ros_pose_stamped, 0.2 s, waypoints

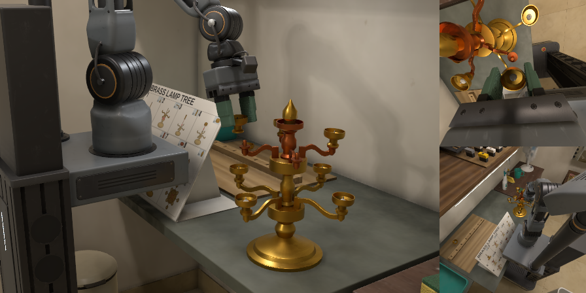R 186 -292 288, 4 -29 -96, -100 1 -4, 41. Base. Camera -419 -1150 533, 53 80 -28, 84 -55 1
pose: {position: {x: 0.1861, y: -0.2916, z: 0.2880}, orientation: {x: 0.693, y: -0.706, z: 0.117, w: 0.087}}
gripper: {position: 0.0411}
base: {forward: 0.0000, left: 0.0000, turn_left: 0.000}

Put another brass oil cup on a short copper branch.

pose: {position: {x: 0.1860, y: -0.3070, z: 0.2858}, orientation: {x: 0.693, y: -0.706, z: 0.117, w: 0.087}}
gripper: {position: 0.0311}
base: {forward: 0.0000, left: -0.0001, turn_left: -0.001}
